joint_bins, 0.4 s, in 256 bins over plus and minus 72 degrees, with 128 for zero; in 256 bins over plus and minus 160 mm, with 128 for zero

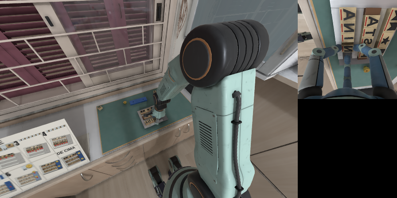R joints 3 16 129 1 18 26, 365 -22 49, 10 -1 -100, 86 -49 9, 29, tips 0 -24 146, 21 13 147, -17 10 145. Torso joints 188. Base. Camera 49 179 685, 60 -26 -75, -40 -92 0

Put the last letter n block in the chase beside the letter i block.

127 132 121 127 138 130 26 128 128 128 128 128 128 128 128 128 128 128 128 128
